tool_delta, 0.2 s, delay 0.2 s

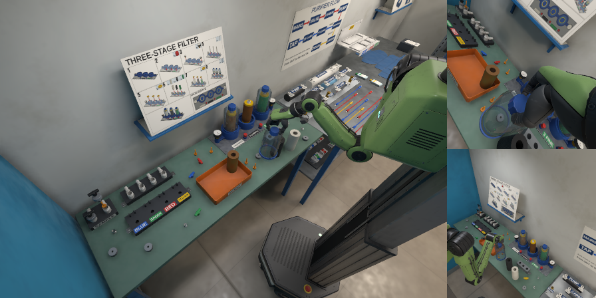R 266 752 748, 0 100 0, -92 0 40, 22, tips 16 22 124, 14 72 125, 6 45 63, -10 43 56. Base. Camera 1010, 3 77 64, 100 -3 0

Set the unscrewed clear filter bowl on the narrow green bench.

R512487564500500497484t500517496i503483496m500500500r500500500 B500500500
